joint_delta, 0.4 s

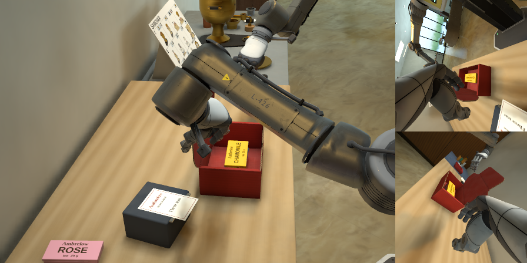R joints 76 72 -114 100 12 12 45, 640 -267 909, 30 8 -95, 26 95 16, 51, tips 13 17 134, 25 85 135, 6 85 135, -12 85 131. L joints 51 45 -28 81 105 -87 -107, 704 205 993, 40 -37 -84, 66 75 -2, 51, tips 13 -17 134, 25 -84 135, 6 -85 135, -11 -85 131. Torso joints 762. Base. Camera 562 984 1493, 16 -84 -51, -99 -16 -4

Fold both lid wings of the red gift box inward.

R545416487338398748379501t499500500i500500500m500500500r500500500 L488493505493504498440501t500500500i500500500m500500500r500501500 B500500500
